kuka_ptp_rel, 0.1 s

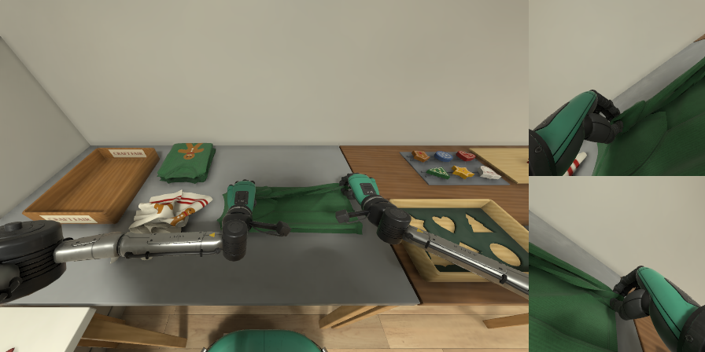R joints 23 67 -45 117 -22 -41 91, 551 -272 28, 58 0 -82, 82 0 58, 1, tips 16 43 123, 20 58 125, 3 58 125, -13 53 121, -28 55 109. L joints 64 38 -93 119 -18 -82 96, 509 44 40, 57 -1 -82, -82 -1 -57, 0, tips 16 -45 122, 20 -59 125, 4 -56 124, -12 -53 122, -28 -54 110. Torso joints 228. Base. Head 0 36. Camera 150 0 482, 71 0 -70, 0 -100 0

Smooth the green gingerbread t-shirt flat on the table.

R: PTP_REL {A1 1.09, A2 0.31, A3 -0.48, A4 0.19, A5 2.96, A6 -0.17, A7 -1.91}
R: GRIP(0.0)
R: SET_thumb({thumb_x -0.1, thumb_y -2.1, thumb_z 1.2})
R: SET_index({index_x 0.2, index_y 1.5, index_z 0.5})
L: PTP_REL {A1 0.21, A2 0.18, A3 0.57, A4 0.32, A5 1.82, A6 0.15, A7 -0.74}
L: SET_thumb({thumb_x -0.7, thumb_y 2.7, thumb_z 0.9})
L: SET_index({index_x 0.2, index_y -1.2, index_z 0.6})
L: SET_little({little_x 0.0, little_y -1.0, little_z 0.0})
